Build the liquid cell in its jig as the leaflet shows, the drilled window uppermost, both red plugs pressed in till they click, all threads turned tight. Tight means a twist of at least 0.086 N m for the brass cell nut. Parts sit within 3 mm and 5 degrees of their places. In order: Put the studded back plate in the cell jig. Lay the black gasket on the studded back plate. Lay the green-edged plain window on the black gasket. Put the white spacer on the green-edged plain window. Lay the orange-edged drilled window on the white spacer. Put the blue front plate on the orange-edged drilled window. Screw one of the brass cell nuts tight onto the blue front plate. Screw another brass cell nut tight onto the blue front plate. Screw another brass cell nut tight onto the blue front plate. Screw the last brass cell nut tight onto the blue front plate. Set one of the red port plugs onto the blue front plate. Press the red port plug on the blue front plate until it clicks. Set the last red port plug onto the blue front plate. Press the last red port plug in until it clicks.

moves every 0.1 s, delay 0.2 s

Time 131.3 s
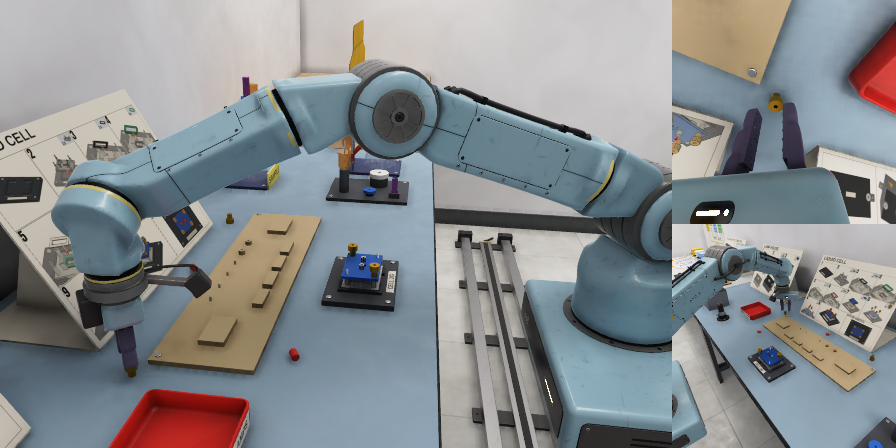C523 R439609394502600499549499413025e515532411

R500510501
R500505501
R500502501
hold
R500500500500500500485
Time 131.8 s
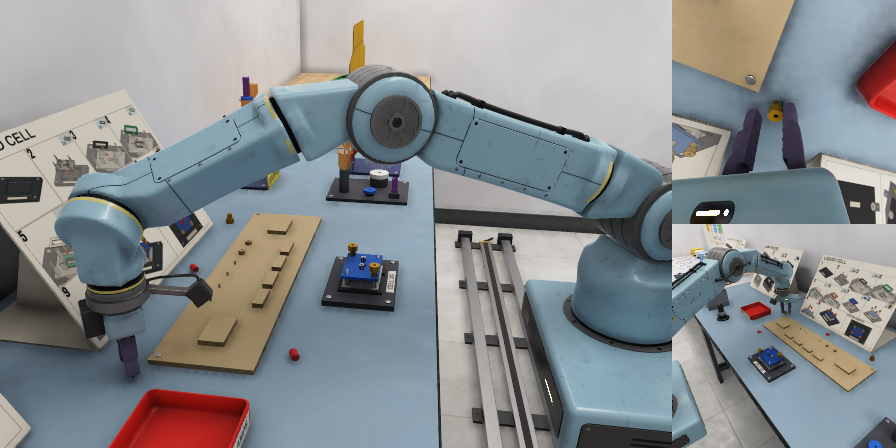C523 R439612394502600499549499413025e514534411

hold
hold
hold
hold
hold
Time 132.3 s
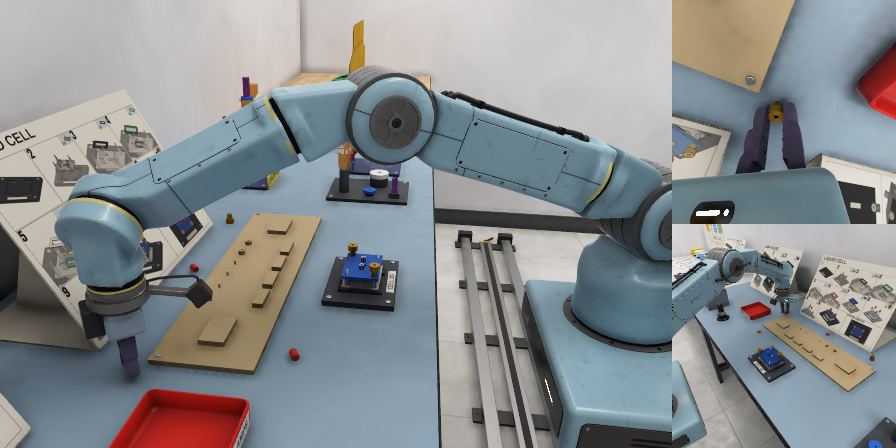C523 R439613394502600499549499413015e514534411

R500500500500500500490
hold
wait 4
R504492503500497500500
R509485507500494500500
R521483516500487500500
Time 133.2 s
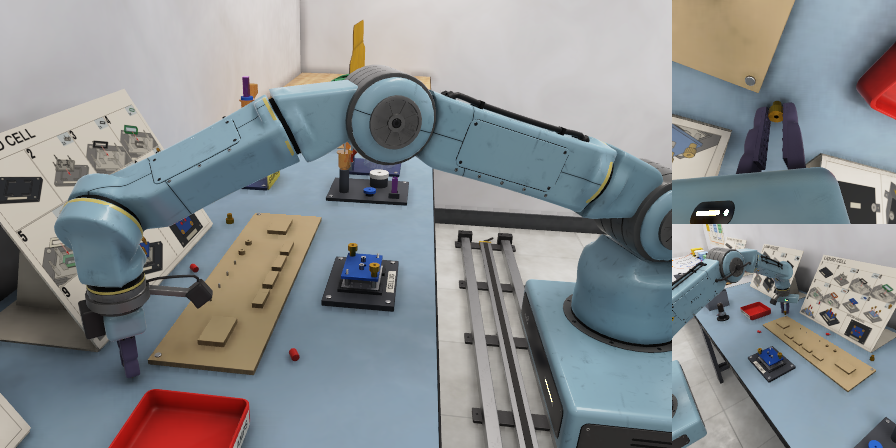C523 R439613394502600499549499413015e514534411

R532487525500479500500
R541487532500474500500
R544488533500472500500
R546489534500473499500
R545490534500474499500
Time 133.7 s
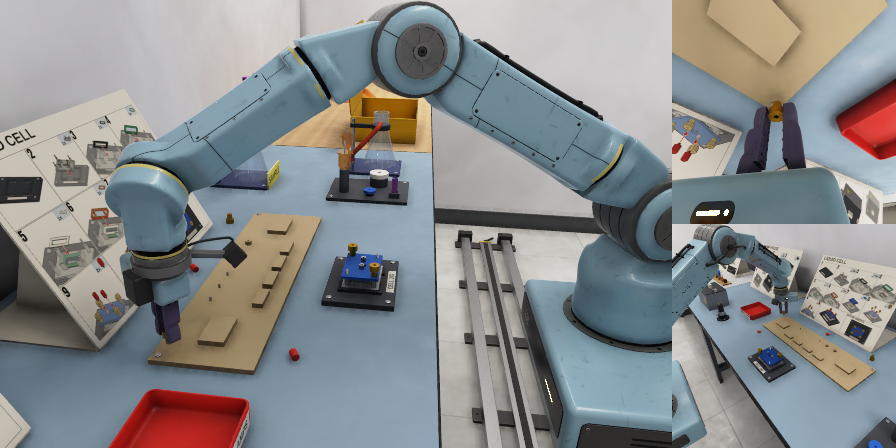C523 R452605405501600499572499431015e522514420

R545491534500475499500
R545492534500476500500
R546493535500477500500
R546493534500478499500
R545494533500479499500
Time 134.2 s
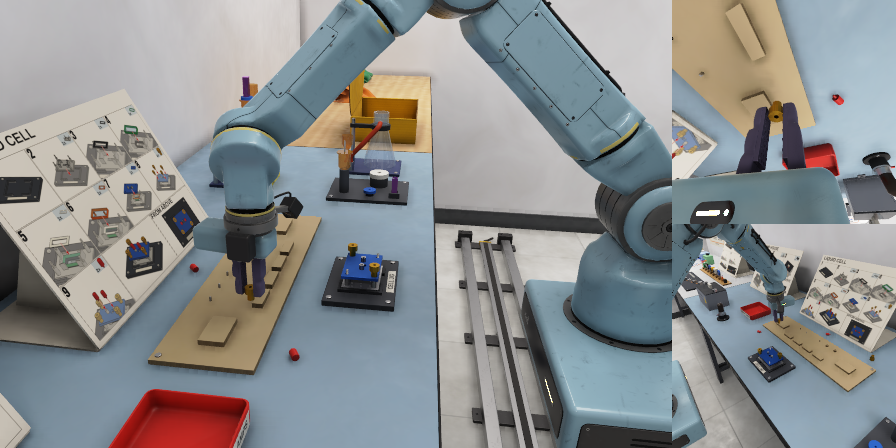C523 R476599423501600500597499474015e538495436

R544495533500480500500
R542497533500481500500
R537500528500483499500
R524505518500488499500
R511508509500494500500
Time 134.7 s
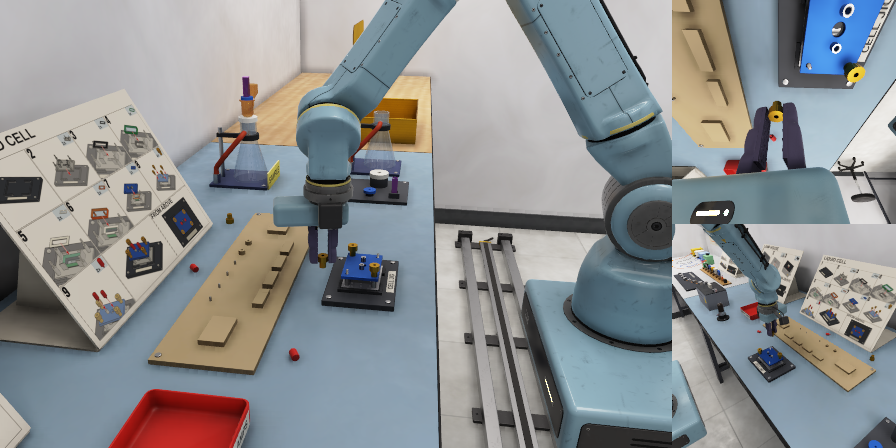C523 R500596441501600500599500513015e555484448

R504508503500497500500
R502504502
hold
R500501500
hold
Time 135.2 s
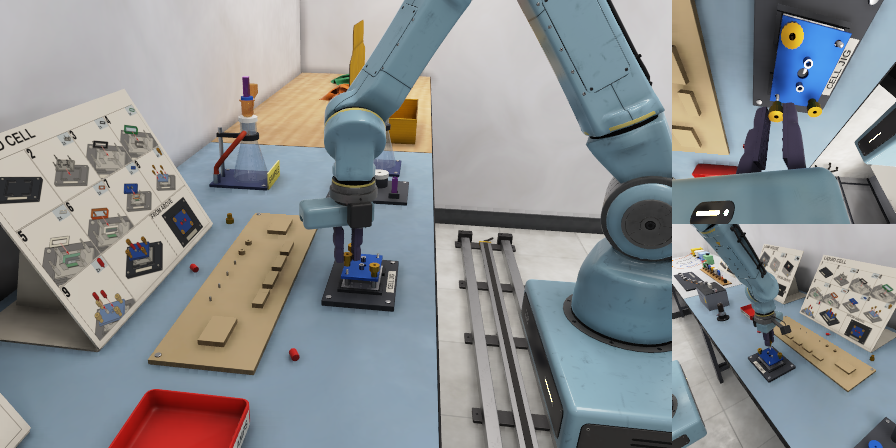C523 R507599447501600500597499526015e558483452

hold
R500502500500492500500
R499505501499482500500
R499505503499467500500
R499503503500454500500
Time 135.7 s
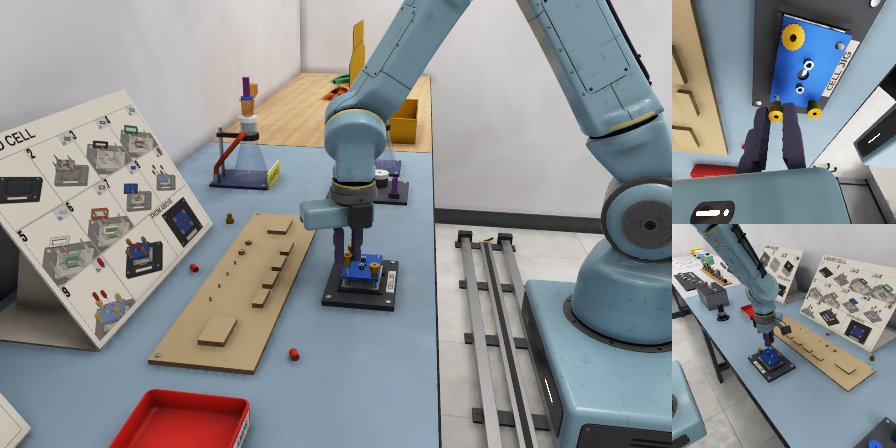C523 R507600447501600500595499530015e558483452

R498502502500448500500
R497502502500452500500
R498503501500477500500
R500503500500507500500
R502502499500533500500
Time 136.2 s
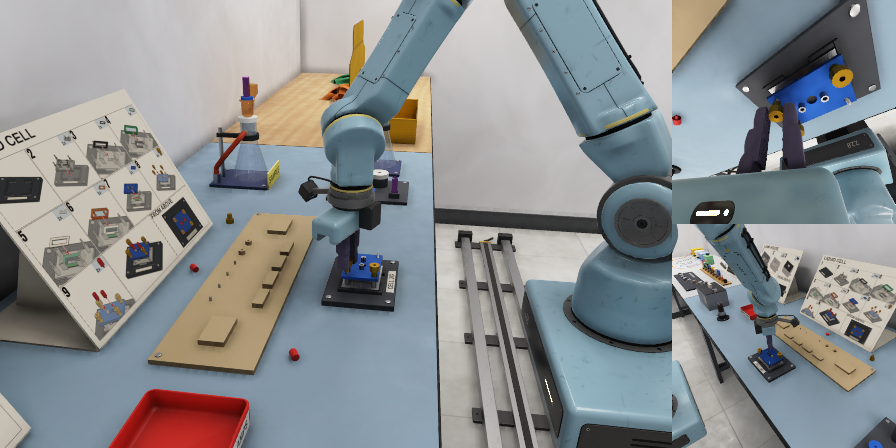C523 R506601448500600499545501589015e557486461

R502501498500550500500e498495479
R502501497500557500500
R501501497500558500500
R501501497500558500500
R500501497500557500500
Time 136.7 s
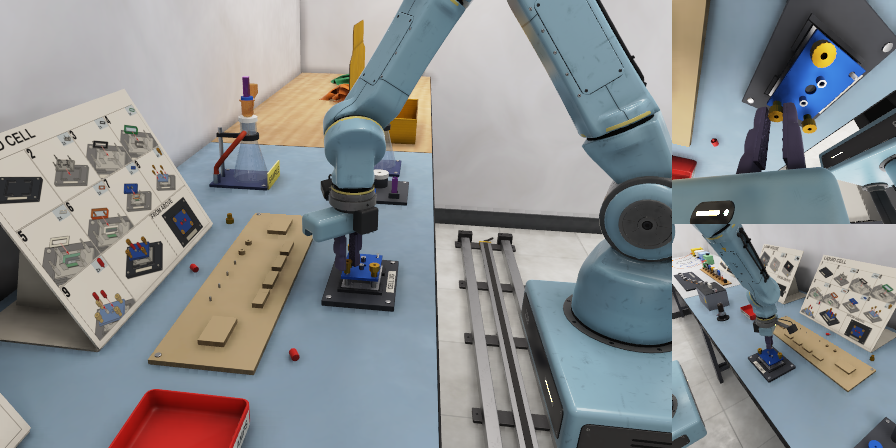C523 R507602447501600499587500549015e556485454

R499501497500558500500
R498501497500558500500
R498501497500557499500
R497501498500557499500
R497501499500557499500
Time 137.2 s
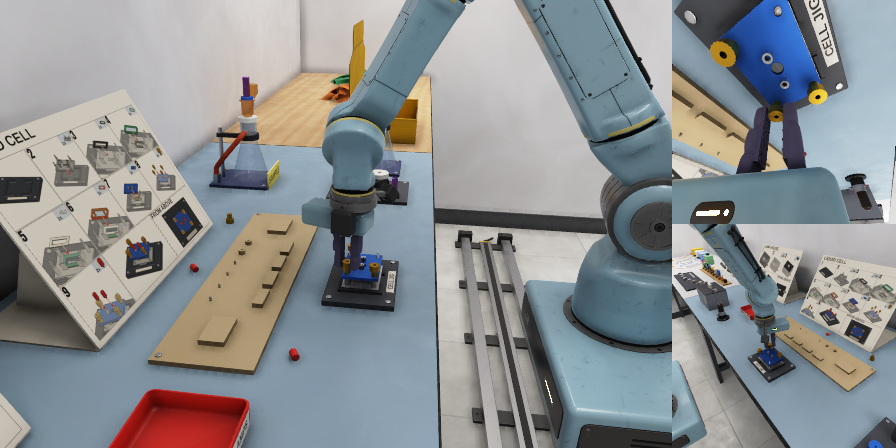C523 R507602446501600499589499455015e555484444

R496501499500557500500e493502477
R496501500500557500500
R496501501500558499500
R497501502500557499500
R497501502500557500500
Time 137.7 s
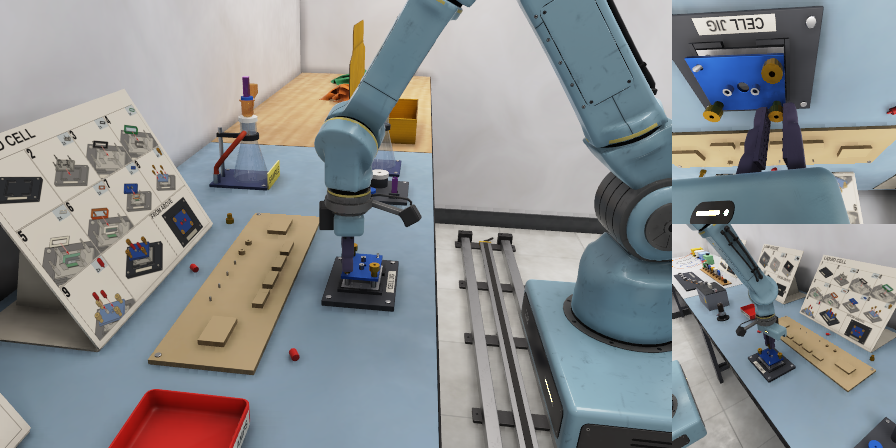C523 R505602445501600499492499400015e552484433

R497501503500556500500
R498501503500556500500
R499501503500557500500
R500501504500558500500
R500501504500557500500
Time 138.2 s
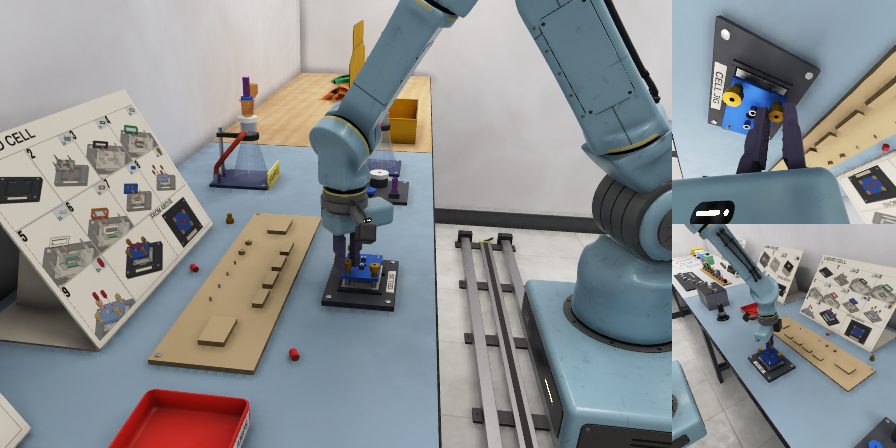C523 R504602446501600499409500459015e549486423

R501501503500557500500
R502501503500557500500
R502501503500557500500
R503501502500557500500
R503501501500556500500
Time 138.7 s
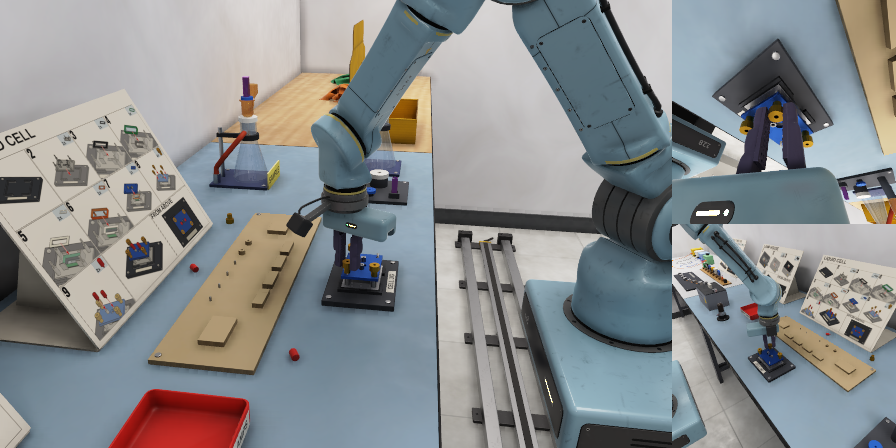C523 R504602448500600500421500561015e546490411

R503501501500557500500e492519469
R503501500500557500500
R503501499501557500500
R503501499501554501500
R502501499501544501500
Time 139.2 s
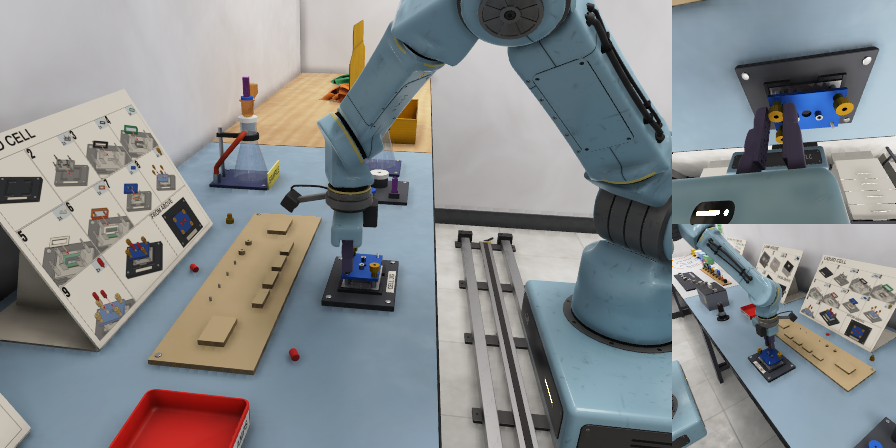C523 R506602449501600500517499599015e542500395

R501501499500532500500
R500501499500517500500
hold
hold
R500501500500499500510
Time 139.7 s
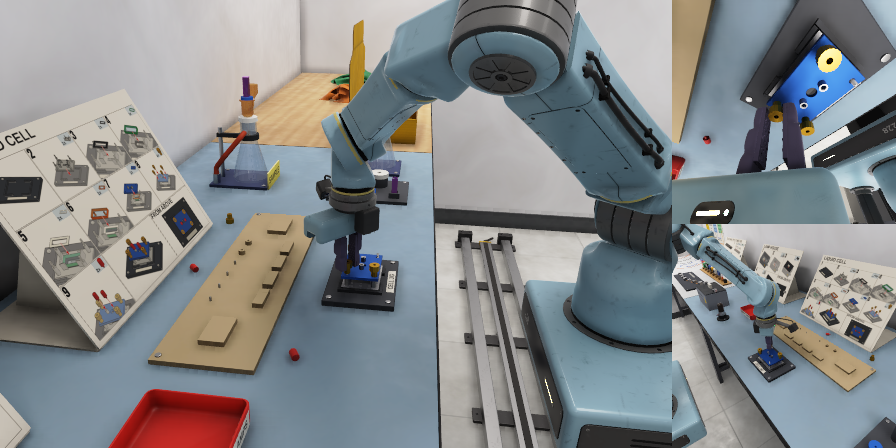C523 R507602448501600501576499565015e540509385

R500501500500499500506
hold
hold
R499500500500497500500
R499500501500488500500
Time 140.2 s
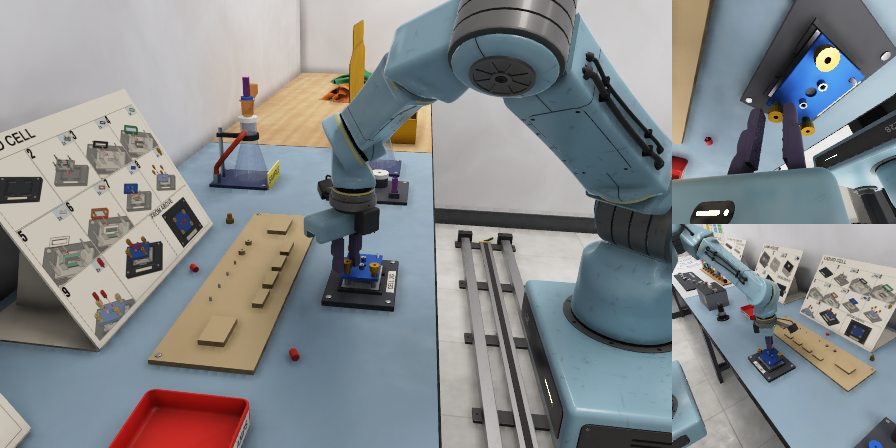C523 R507603448501600501578499563021e540509385

R499499502500475500500
R498499503500461500500
R497499503500450500500
R496500502500445500500
R496500501500444500500
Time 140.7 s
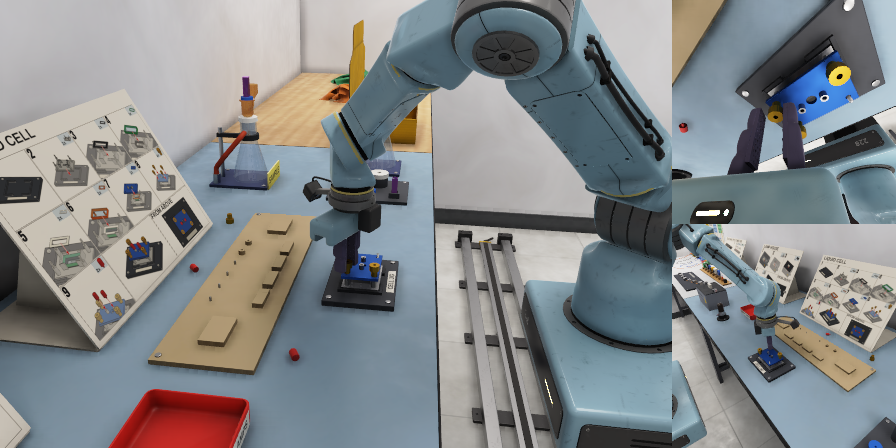C523 R507602449501600501551498586021e541504390

R496499500500444500500
R496499499500444500500
R496500498500445500500
R496500497500444499500
R497500496500445499500
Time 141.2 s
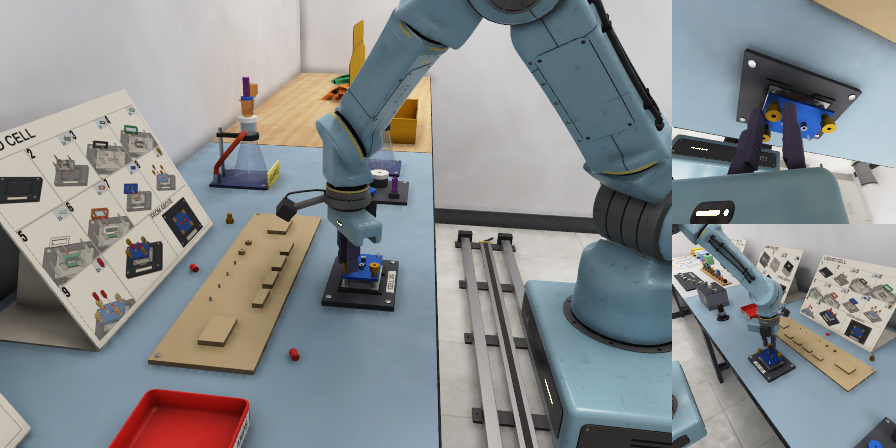C523 R505602449500600501451499587021e545493405

R498500496500444500500
R499500496500444500500
R500500495500444500500
R501500495500446500500
R502500496500445500500
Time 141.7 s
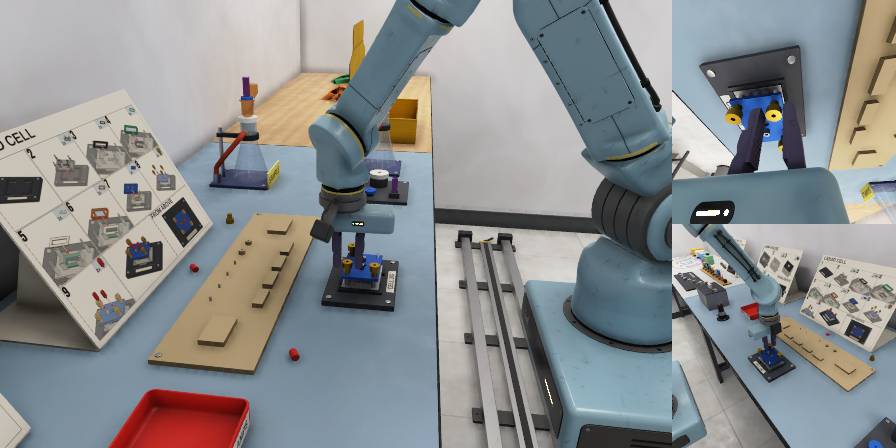C523 R503602447500600500400500499021e548488418

R502500497500444500500
R503500497500444500500
R504500497500445500500
R505500498500445500500
R505500500500445500500
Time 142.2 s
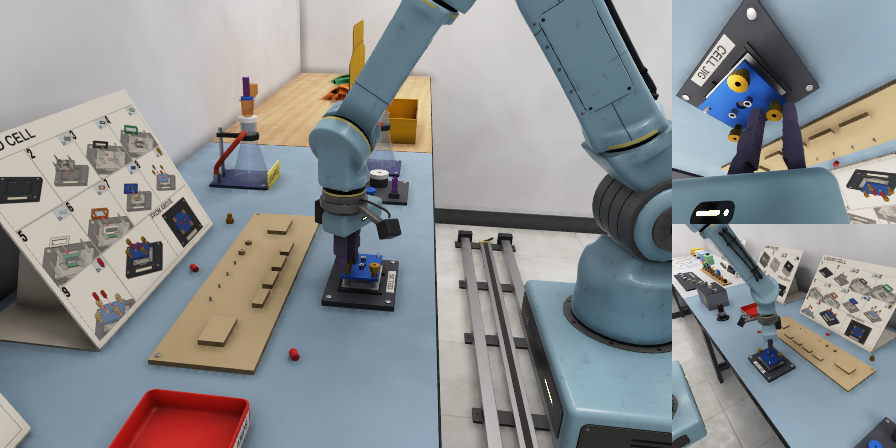C523 R504602445501600499451499413021e551485429

R505500501500444500500
R504500501500444500500
R504500502500444500500
R504500503500444500500
R503500504500444500500
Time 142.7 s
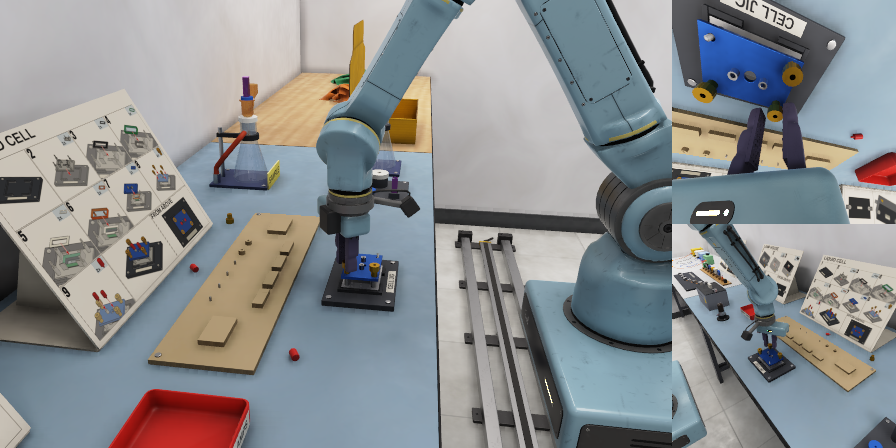C523 R506602445502600499551498414021e554484439

R502500504500445500500
R501500504500445500500
R500500504500445500500
R499500505500444500500
R498500505500444500500
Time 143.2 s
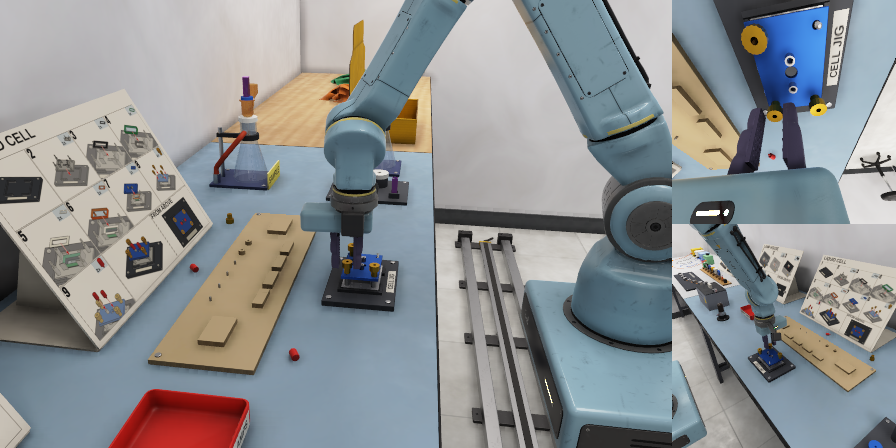C523 R508602446501600500600499491021e556484449

R498500504500446500500
R497500502500456500500
R497500500499469500489
R498501499499484500500
R500500500500495500500
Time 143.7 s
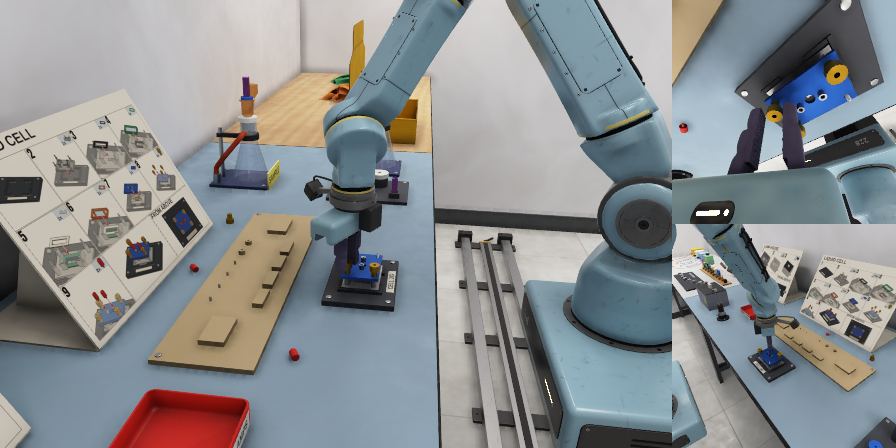C523 R507602448500600500559500580021e557486459

R500500500
hold
hold
R500500500500500500490
hold
hold
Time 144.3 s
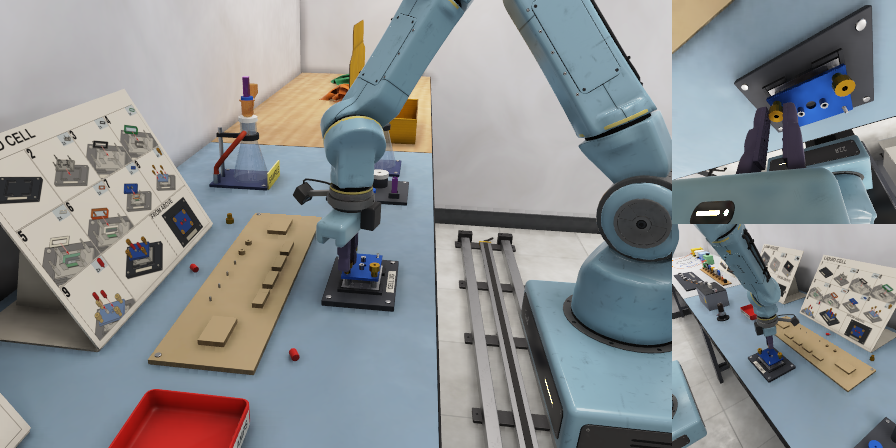C523 R506602448500600500541501591015e557487461

hold
R500500500500502500500
R501500499500512500500
R501501499500524500500
R501501498500539500500
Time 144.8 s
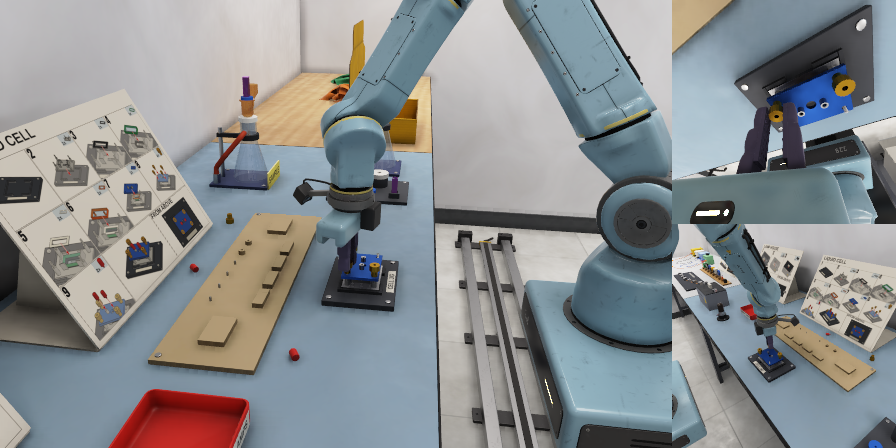C523 R506602448500600500542501591015e557487461

R501501497500550500500
R501501497500556500500e496495477
R500501496500556500500
R500501496500557500500
R499501497500556500500
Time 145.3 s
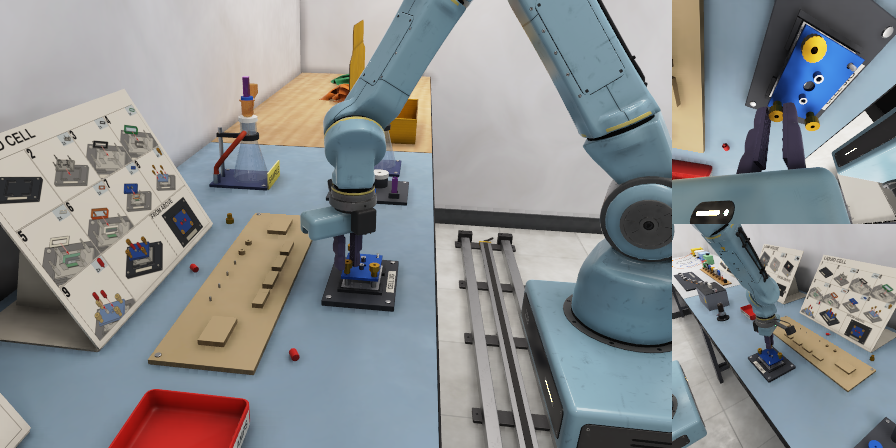C523 R507602447501600500588500547014e556485453

R498501497500556500500
R497501497500555500500
R497501498500556500500
R496501499500556500500
R496501499500557499500
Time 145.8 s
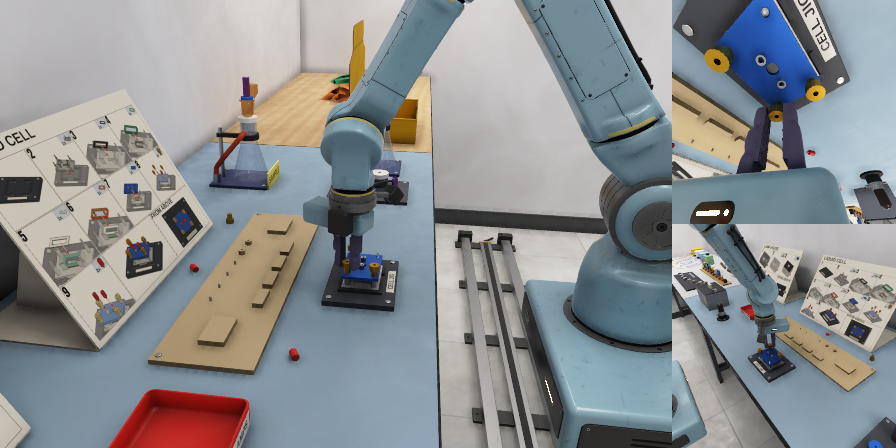C523 R507602445501600499577498437015e554484442

R496501500500556499500
R496501501500555500500
R496501502500556500500
R496501502500557500500
R497501503500557500500e493505478
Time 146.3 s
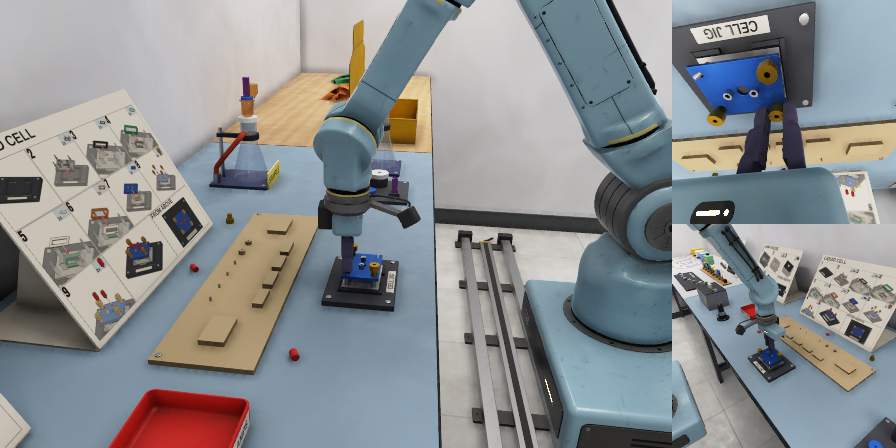C523 R505602445501600499483499401015e552484433

R498501504500555500500
R498501504500555500500
R499501504500557500500
R500501504500556500500
R501501504500556500500
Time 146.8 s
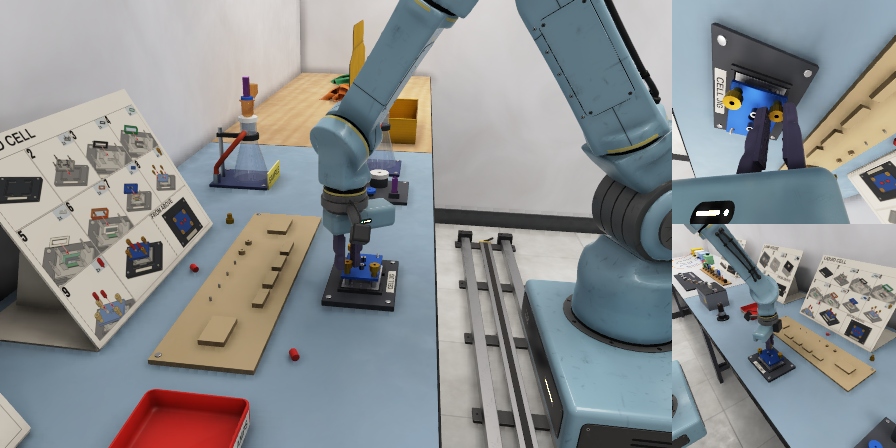C523 R504602446500600499405500468015e549486422

R502501504500556500500
R502501503500555500500
R503501503500556500500
R503501502500556500500
R503501501500556500500
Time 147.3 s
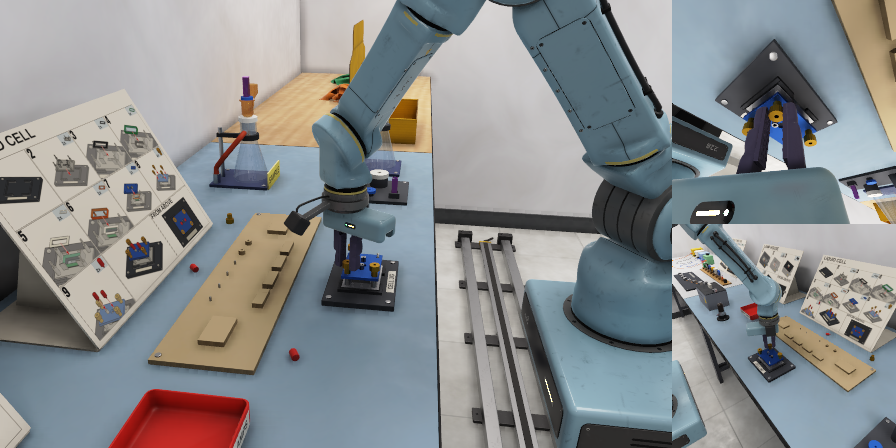C523 R504602448500600500426500567015e546491410

R504501500500556500500
R504501499500556500500
R503501499500556500500
R502501499500554500500
R502501498501544500500
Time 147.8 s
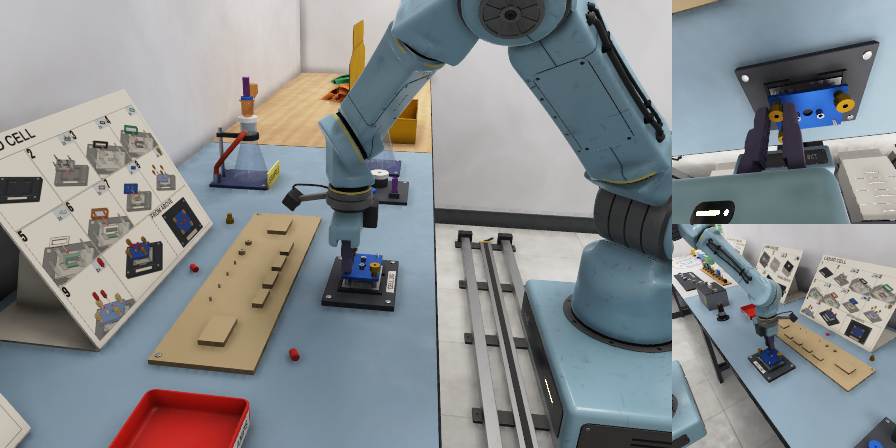C523 R506602449501600501512499599015e542499395

R501501499501531500500
R500501499500517500500
hold
hold
R500501500500499500510
